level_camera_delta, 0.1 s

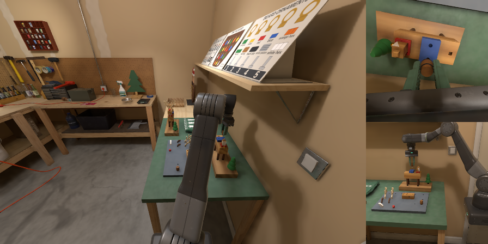R 279 456 706, 0 100 0, -25 0 97, 21. Base. Camera 693, 0 47 88, 100 0 0

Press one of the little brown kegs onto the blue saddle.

R509507503500500500479
